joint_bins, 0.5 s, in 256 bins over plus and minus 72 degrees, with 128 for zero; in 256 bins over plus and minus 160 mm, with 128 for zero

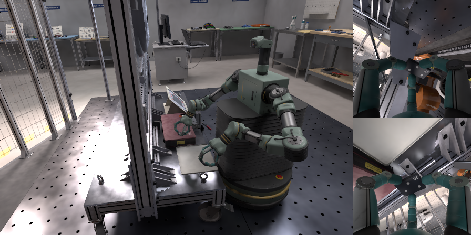R joints 37 31 -46 118 68 -117 76, 523 -161 507, 50 6 -86, 82 28 50, 44, tips 0 -31 133, 26 15 133, -25 15 132. L joints 62 65 -78 132 48 -84 66, 523 294 605, 77 0 -64, -53 56 -64, 31, tips 0 25 132, 18 -11 131, -21 -13 133. Torso joints 34. Base. Camera 839 1138 1306, -20 -87 -44, -97 25 -4

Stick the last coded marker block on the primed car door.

126 152 135 150 111 144 104 53 128 128 128 128 128 128 128 128 128 128 128 128 128 128 128 128 29 128 128 128 128 128 128 128 128 128 128 128 128 128
